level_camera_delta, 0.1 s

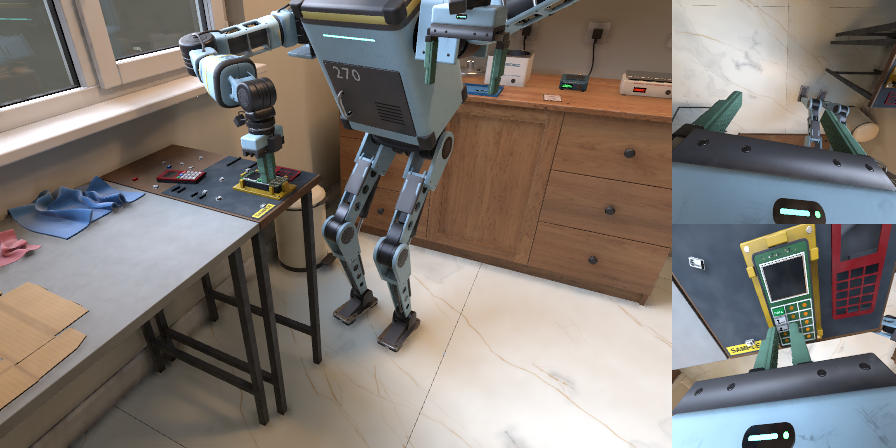R -185 478 1025, 3 100 -1, 47 -1 88, 17. L 214 194 790, 0 100 0, -76 0 65, 110. Base. Camera 1288, -1 52 85, 100 3 0

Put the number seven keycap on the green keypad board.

R486486514500496500500 L500500500 B500500500
